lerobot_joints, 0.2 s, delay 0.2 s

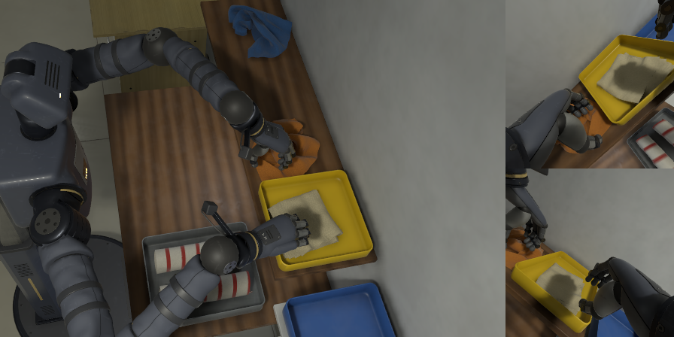R joints 111 80 -79 107 89 -55 20, 551 -356 1346, 45 20 -87, 86 19 48, 35, tips 15 22 124, 21 72 125, 4 72 125, -13 73 122, -27 74 109. L joints 117 -8 -86 58 83 -85 58, 571 -150 1310, -3 0 -100, -98 18 3, 51, tips 15 -14 124, 21 -80 125, 4 -80 126, -13 -80 122, -27 -83 109. Torso joints 777. Base. Camera 227 -818 2424, 23 50 -84, 96 -23 12
{"right_j1.pos": 111.2, "right_j2.pos": 80.3, "right_j3.pos": -78.5, "right_j4.pos": 106.9, "right_j5.pos": 89.1, "right_j6.pos": -55.3, "right_j7.pos": 19.7, "right_grip.pos": 37, "right_thumb_x.pos": 14.7, "right_thumb_y.pos": 21.8, "right_thumb_z.pos": 124.1, "right_index_x.pos": 21.0, "right_index_y.pos": 72.0, "right_index_z.pos": 125.3, "right_middle_x.pos": 3.9, "right_middle_y.pos": 72.2, "right_middle_z.pos": 125.5, "right_ring_x.pos": -12.8, "right_ring_y.pos": 73.0, "right_ring_z.pos": 121.9, "right_little_x.pos": -27.4, "right_little_y.pos": 74.5, "right_little_z.pos": 109.2, "left_j1.pos": 117.2, "left_j2.pos": -8.2, "left_j3.pos": -85.8, "left_j4.pos": 58.0, "left_j5.pos": 83.3, "left_j6.pos": -84.9, "left_j7.pos": 57.7, "left_grip.pos": 53, "left_thumb_x.pos": 14.6, "left_thumb_y.pos": -14.0, "left_thumb_z.pos": 124.4, "left_index_x.pos": 21.3, "left_index_y.pos": -79.9, "left_index_z.pos": 125.4, "left_middle_x.pos": 3.7, "left_middle_y.pos": -79.5, "left_middle_z.pos": 125.7, "left_ring_x.pos": -12.6, "left_ring_y.pos": -80.4, "left_ring_z.pos": 121.6, "left_little_x.pos": -27.3, "left_little_y.pos": -82.7, "left_little_z.pos": 109.2, "t1.pos": 777.0, "forward.pos": 0.0, "left.pos": 0.0, "turn_left.pos": 0.0}

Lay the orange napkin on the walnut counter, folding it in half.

{"right_j1.pos": 111.2, "right_j2.pos": 80.3, "right_j3.pos": -78.5, "right_j4.pos": 106.9, "right_j5.pos": 89.2, "right_j6.pos": -55.3, "right_j7.pos": 19.7, "right_grip.pos": 37, "right_thumb_x.pos": 14.9, "right_thumb_y.pos": 22.3, "right_thumb_z.pos": 124.2, "right_index_x.pos": 21.0, "right_index_y.pos": 71.4, "right_index_z.pos": 125.3, "right_middle_x.pos": 4.0, "right_middle_y.pos": 71.6, "right_middle_z.pos": 125.4, "right_ring_x.pos": -12.8, "right_ring_y.pos": 73.1, "right_ring_z.pos": 121.8, "right_little_x.pos": -27.5, "right_little_y.pos": 75.0, "right_little_z.pos": 109.2, "left_j1.pos": 117.1, "left_j2.pos": -8.5, "left_j3.pos": -85.9, "left_j4.pos": 57.2, "left_j5.pos": 83.5, "left_j6.pos": -85.3, "left_j7.pos": 56.8, "left_grip.pos": 53, "left_thumb_x.pos": 14.7, "left_thumb_y.pos": -14.6, "left_thumb_z.pos": 124.4, "left_index_x.pos": 21.2, "left_index_y.pos": -79.5, "left_index_z.pos": 125.4, "left_middle_x.pos": 3.7, "left_middle_y.pos": -79.7, "left_middle_z.pos": 125.7, "left_ring_x.pos": -12.6, "left_ring_y.pos": -79.9, "left_ring_z.pos": 121.6, "left_little_x.pos": -27.5, "left_little_y.pos": -82.0, "left_little_z.pos": 109.2, "t1.pos": 777.0, "forward.pos": 0.1, "left.pos": 0.0, "turn_left.pos": 0.0}
